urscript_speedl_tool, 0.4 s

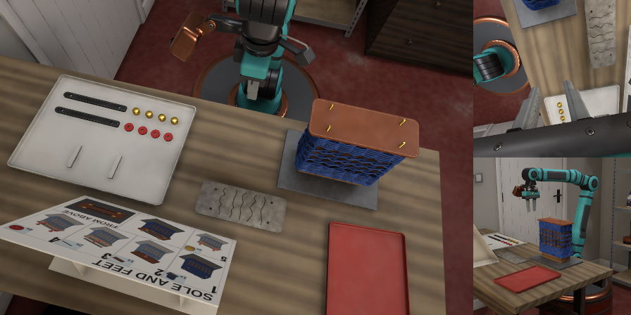R 63 543 408, 1 100 0, -23 0 -97, 34. Base. Camera 826, 4 91 40, 100 -5 0

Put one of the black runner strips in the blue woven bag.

speedl(in_tool([-0.241, -0.011, 0.030, 0.00, 0.00, 0.00]), a=5)
rq_move(175)
set_base([0.000, 0.000, 0.000])
